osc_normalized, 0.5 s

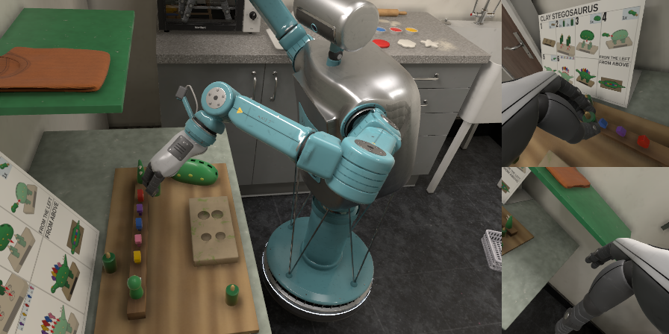R 461 -155 347, 0 0 -100, 100 0 0, 96, tips 15 -12 123, 21 106 124, 4 106 125. L 638 276 159, 31 -28 -91, -67 -74 0, 13, tips 15 -31 124, 22 -58 125, 4 -59 125. Base. Camera 643 907 720, -24 -73 -63, -97 25 8

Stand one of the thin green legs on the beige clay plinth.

[0.000, 0.000, 0.000, 0.000, 0.000, 0.000, -1.00, 0.000, 0.000, 0.000, 0.000, 0.000, 0.000, 0.000, 0.000, 0.000, -0.323, 0.209, -0.032, -0.006, -0.001, -0.567, 1.00, -0.004, 0.028, 0.008, -0.001, -0.017, 0.006, 0.000, 0.000, 0.000, 0.000, 0.000, 0.000]
